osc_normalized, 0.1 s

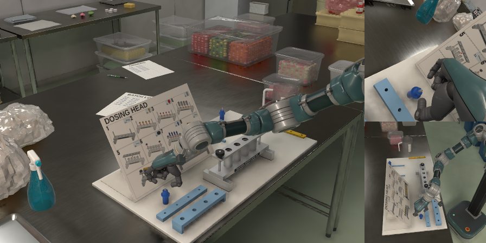R 663 -63 82, 1 0 -100, 100 -8 1, 29, tips 16 17 107, 16 77 107, 6 44 74, -10 41 66, -22 39 59. Base. Camera 343 966 861, 22 -87 -45, -97 -24 -1

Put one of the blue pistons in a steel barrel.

[-0.009, -0.001, -0.025, 0.000, 0.000, 0.000, 0.53, 0.006, 0.006, -0.006, 0.000, 0.000, 0.000, 0.000, 0.000, 0.000, 0.000, 0.000, 0.000, 0.000, 0.000, 0.000, 0.000, 0.000, 0.000]
